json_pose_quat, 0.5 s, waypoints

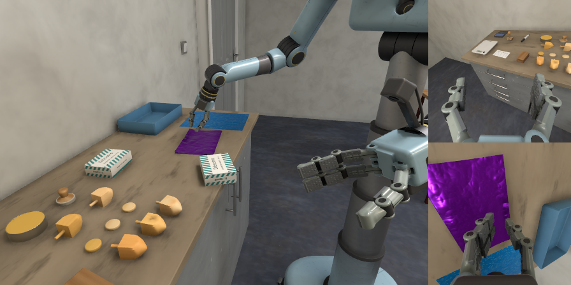R 458 -507 971, 30 -30 -91, 64 -64 42, 20. L 584 247 1153, 92 -20 -34, -29 -93 -21, 104. Camera 835 435 1368, -40 -81 -42, -89 45 -3
{"right": {"position": [0.458, -0.507, 0.971], "rotation": [0.201, 0.901, 0.375, 0.082], "gripper": 0.020}, "left": {"position": [0.584, 0.247, 1.153], "rotation": [0.004, -0.800, 0.181, -0.572], "gripper": 0.104}}

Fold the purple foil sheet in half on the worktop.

{"right": {"position": [0.434, -0.503, 0.916], "rotation": [0.199, 0.893, 0.396, 0.085]}}
